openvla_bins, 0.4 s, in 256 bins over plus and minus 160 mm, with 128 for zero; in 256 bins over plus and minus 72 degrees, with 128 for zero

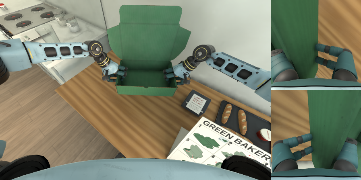R 185 -46 610, -44 48 76, -90 -29 -33, 8, tips 19 -14 108, 19 10 107, -19 10 107, -19 -14 108. L -84 -59 616, 44 52 73, -90 21 39, 8, tips 19 5 108, 19 -19 108, -19 -19 108, -19 5 107. Base. Head 0 56. Camera 642, 0 -56 -83

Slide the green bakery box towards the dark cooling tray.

128 134 140 128 128 128 0 128 128 128 128 128 128 128 128 128 128 128 128 127 134 140 128 127 128 0 128 128 128 128 128 128 128 128 128 128 128 128 128 128 128 128 128
